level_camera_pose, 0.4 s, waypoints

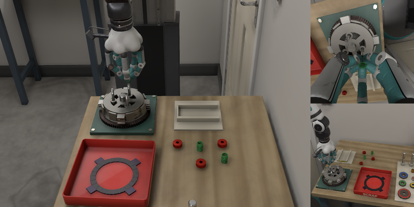R -108 578 930, 0 100 0, 94 0 35, 12, tips 0 -13 146, 13 -4 146, 8 12 146, -8 11 146, -13 -4 146. Base. Camera 1562, -3 59 80, 100 5 0
R473645482500600500594500535012t500500500i500500500m500500500r500500500l500500500 B500500500

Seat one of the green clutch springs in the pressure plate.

R473647483500600500594500535000t500511494i486505492m492486491r509487491l514505492
